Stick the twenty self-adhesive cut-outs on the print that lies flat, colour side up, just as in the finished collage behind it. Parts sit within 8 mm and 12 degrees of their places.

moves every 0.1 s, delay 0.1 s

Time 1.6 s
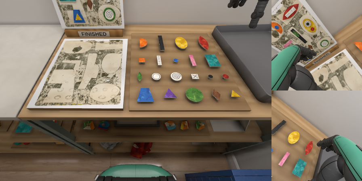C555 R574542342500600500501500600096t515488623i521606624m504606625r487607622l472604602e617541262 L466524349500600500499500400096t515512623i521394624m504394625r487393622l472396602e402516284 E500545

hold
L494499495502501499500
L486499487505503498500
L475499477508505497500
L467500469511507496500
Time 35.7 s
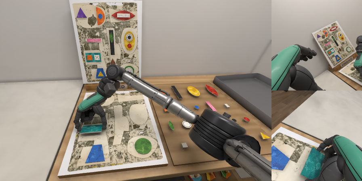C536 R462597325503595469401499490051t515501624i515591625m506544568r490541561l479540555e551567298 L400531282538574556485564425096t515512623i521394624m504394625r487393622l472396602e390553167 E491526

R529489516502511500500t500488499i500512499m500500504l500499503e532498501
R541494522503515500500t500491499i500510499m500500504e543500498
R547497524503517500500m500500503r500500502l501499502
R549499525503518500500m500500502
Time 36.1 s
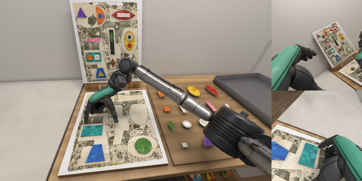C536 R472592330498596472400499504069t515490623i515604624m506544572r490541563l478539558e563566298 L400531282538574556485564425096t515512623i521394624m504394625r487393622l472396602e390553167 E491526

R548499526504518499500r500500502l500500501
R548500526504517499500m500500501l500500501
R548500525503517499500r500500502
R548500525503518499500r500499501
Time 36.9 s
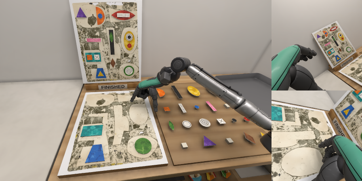C536 R513592352489598485415499553070t515489623i515605624m506544574r491540566l479539559e593565287 L400531282538574556485564425096t515512623i521394624m504394625r487393622l472396602e390553167 E491526

R548499526503518497500
R548500526503518497500
R547500526503517497500
R547500526502517497500
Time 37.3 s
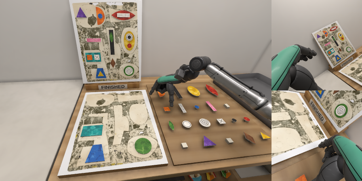C536 R533592363490599492432499574070t515489623i515605624m506544574r491540566l479539559e600563282 L400531282538574556485564425096t515512623i521394624m504394625r487393622l472396602e390553167 E491526

R548500525502518497500
R548499525502518497500e507491497
R547499526502518496500
R547500526502518496500
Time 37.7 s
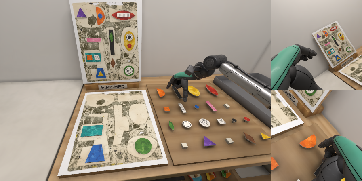C536 R554592374492600497453499588070t515489623i515605624m506544574r491540566l479539559e604560280 L400531282538574556485564425096t515512623i521394624m504394625r487393622l472396602e390553167 E491526

R546501526502517496500
R543502524502516496500
R537504521501514496500
R526508515501511497500
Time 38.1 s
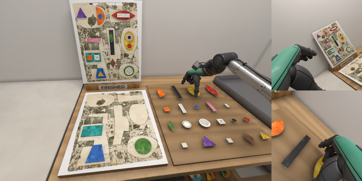C536 R574592385497600500477499597070t515489623i515605624m506544574r491540566l479539559e603558282 L400531282538574556485564425096t515512623i521394624m504394625r487393622l472396602e390553167 E491526

R516510509501507498500
R507513504
R501513501
R499508499
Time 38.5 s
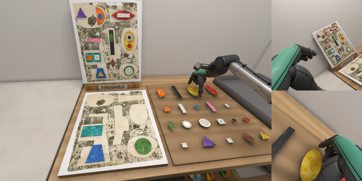C536 R582597390499600501488499599070t515489623i515605624m506544574r491540566l479539559e601559283 L400531282538574556485564425096t515512623i521394624m504394625r487393622l472396602e390553167 E491526

hold
R500500500
hold
Rt500507501i500498501
Rt500509501i500495501
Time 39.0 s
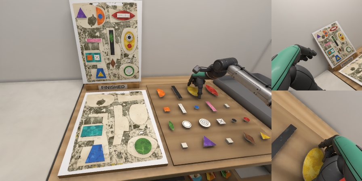C536 R582599390500600501488499599070t515489623i515605624m506544574r491540566l479539559e601559283 L400531282538574556485564425096t515512623i521394624m504394625r487393622l472396602e390553167 E491526

R500500500t500508501
Rt500501500i500493500
Rt500503501i500495502
Rt500506501i500494502m500500498r500501498l500500498
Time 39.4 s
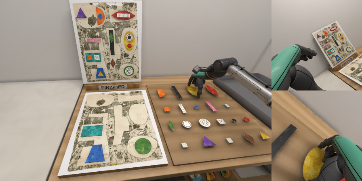C536 R582599390500600501488499599061t515496624i515600625m506544574r491540566l479539559e601559283 L400531282538574556485564425096t515512623i521394624m504394625r487393622l472396602e390553167 E491526

R500499500500501500500t500508501i500496501m500500497r500500497
R501498500m500500497l501500497
R500497500t500507501m500500497r499500497l501501498
R499492499m500500497
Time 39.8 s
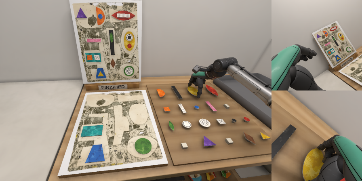C536 R582599390500600501488499599061t515495624i515598626m506544572r491540564l479539558e601559283 L400531282538574556485564425096t515512623i521394624m504394625r487393622l472396602e390553167 E491526

R495486497500500501500r500501498l500501499
R485486491500500502500i500501499r500501499
R474488485499500503500l500500499e508497494
R464493479499500504500t500502499i500507498m500500506r500499505l500499504
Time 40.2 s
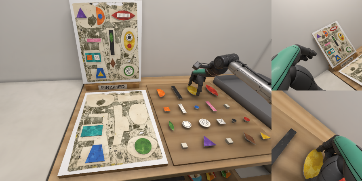C536 R579594388498600501488499599051t515502625i515591628m506544569r490541561l479540556e602558282 L400531282538574556485564425096t515512623i521394624m504394625r487393622l472396602e390553167 E491526

R458497476499500504500i500507498
R455499474499500504500t500502500
R454499474499500505500t500505500i500505498
R455500474499500505500
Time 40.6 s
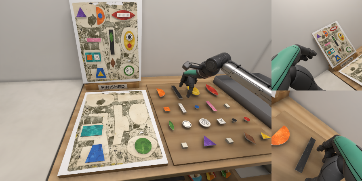C536 R562592379493600500489499599049t515504624i515593627m506544574r490540566l479539559e605559279 L400531282538574556485564425096t515512623i521394624m504394625r487393622l472396602e390553167 E491526

R470500483i500504498
R488500493t500504500i500509498
Rt500504500
Rt500504500
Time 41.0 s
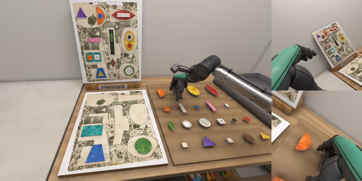C536 R549592371489599500489499599045t515508624i515593627m506544574r490540566l479539559e605561278 L400531282538574556485564425096t515512623i521394624m504394625r487393622l472396602e390553167 E491526

R500500500t500503500
Rt500503500
hold
Rt500502500
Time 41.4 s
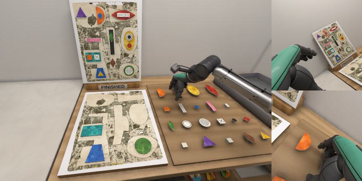C536 R549592371489599499489499599044t515513624i515601625m506544574r490540566l479539559e605561278 L400531282538574556485564425096t515512623i521394624m504394625r487393622l472396602e390553167 E491526

Rt500502500
hold
Rt500502500
hold
hold
Rt500501500
Rt500501500
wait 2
Rt500496501
Rt500487501i500503499
Rt500479500i500504499
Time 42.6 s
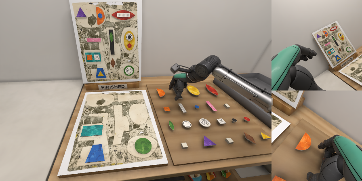C536 R549592371489599499489499599043t515514625i515601625m506544574r490540566l479539559e605561278 L400531282538574556485564425096t515512623i521394624m504394625r487393622l472396602e390553167 E491526

Rt500477498i500504499
hold
Rt500491498
hold
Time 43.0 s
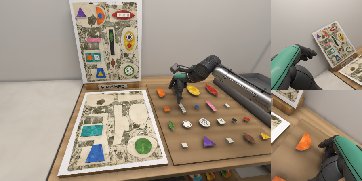C536 R549592371489599499489499599069t515490624i515604624m506544574r490540566l479539559e605561278 L400531282538574556485564425096t515512623i521394624m504394625r487393622l472396602e390553167 E491526

hold
R503495502500502500500t500504501i500496501
R506492504500504500500t500510501i500491501
R510493507500510500500t500512501i500488501
R514497508500516500500t500511499
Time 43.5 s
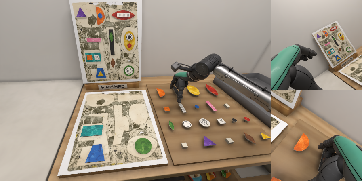C536 R550590372488599500491499600063t515493624i515597626m506544574r490540566l479539559e605560279 L400531282538574556485564425096t515512623i521394624m504394625r487393622l472396602e390553167 E491526

R515499509500519501500t500510495i500497498
R515499510500520501500t500511488i500494490
R515499510500520500500t500504494i500491486
R515499510501520500500t500503494i500497492
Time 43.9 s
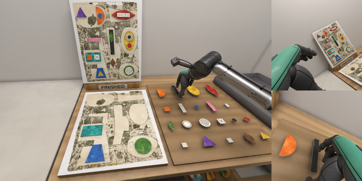C536 R555590375487599502513500599045t515506621i515589625m506544574r490540566l479539559e604560280 L400531282538574556485564425096t515512623i521394624m504394625r487393622l472396602e390553167 E491526

R515500510501520500500t500502497i500500497
R515500509500519501500t500508496i500496502m500500499r500500499l500500499
R515500509500519501500t500501497i500498497m500499500r500501500l501500500
R515499510500520500500t500503500i500496499m500500499
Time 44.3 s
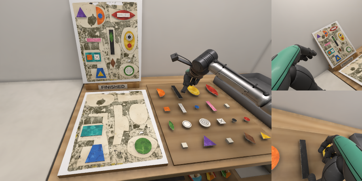C536 R562590380487599506544500590035t515513613i515582615m506544574r490540566l479539559e601561283 L400531282538574556485564425096t515512623i521394624m504394625r487393622l472396602e390553167 E491526

R514499510501520500500t500507500i501492498m500500497r500500497l500500498
R514500509501519500500t500498499i500502498m500501500r500500501l500500501
R515500509501519500500i500504498m500500501r500500501l500500501e489496510
R515499510501519500500m500500502e487494511
